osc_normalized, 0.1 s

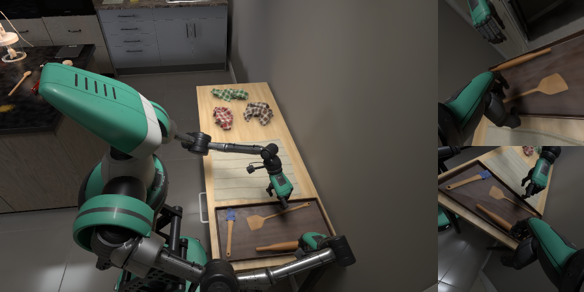R 585 -191 980, 1 -17 -99, -8 98 -17, 52, tips 15 14 124, 21 81 126, 4 80 125, -12 81 122, -28 83 109. L 535 59 938, -1 0 -100, -48 88 0, 30, tips 16 -16 108, 15 -79 112, 6 -43 75, -10 -40 66, -21 -39 60. Base. Camera 280 -543 1863, 2 71 -70, 100 -3 0

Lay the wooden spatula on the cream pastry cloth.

[0.000, 0.000, 0.000, 0.000, 0.000, 0.000, -0.08, 0.000, 0.000, 0.000, 0.000, 0.000, 0.000, 0.000, 0.000, 0.000, 0.000, 0.000, 0.000, 0.000, 0.000, 0.000, 0.009, -0.020, -0.011, 0.001, 0.001, -0.033, 0.66, 0.002, -0.016, 0.002, 0.004, 0.030, 0.001, 0.000, 0.000, 0.000, 0.000, 0.000, 0.000, 0.000, 0.000, 0.000, 0.000, 0.000, 0.000]
